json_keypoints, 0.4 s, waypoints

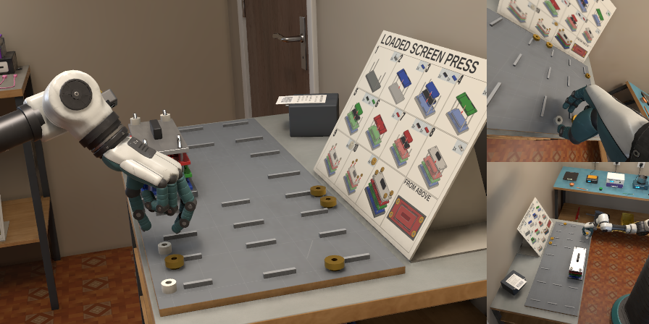R 495 -469 921, 0 0 -100, 77 -64 0, 33, tips 15 23 125, 24 71 126, 6 70 126, -10 40 66, -21 39 60. Base. Camera 92 -1352 1327, 50 80 -32, 83 -55 -7
{"arm": {"points": [494.1, -469.8, 1040.9, 474.3, -452.4, 920.9, 515.0, -486.1, 920.9], "thumb": [15.1, 22.7, 124.5], "index": [23.7, 70.8, 125.6], "middle": [6.4, 70.3, 125.6], "ring": [-10.0, 40.0, 66.2], "little": [-21.0, 39.1, 59.9]}, "base": [0.0, 0.0, 0.000]}

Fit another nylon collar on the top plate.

{"arm": {"points": [492.9, -470.9, 1007.4, 473.0, -453.6, 887.4, 513.6, -487.3, 887.4], "thumb": [15.1, 23.2, 124.5], "ring": [-10.1, 40.3, 65.7], "little": [-20.7, 39.1, 59.9]}, "base": [0.2, 0.0, 0.000]}
